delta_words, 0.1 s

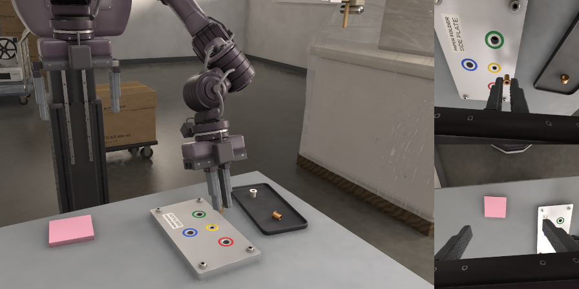R -235 192 668, 0 100 0, 87 0 49, 110. L 20 361 646, 18 94 -29, 87 -1 49, 11. Camera 421, 1 35 94, 100 -3 0

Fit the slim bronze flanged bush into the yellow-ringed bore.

R right 0 tipaway 0 L left 17 down 11 near 15 tipaway 0 close 10
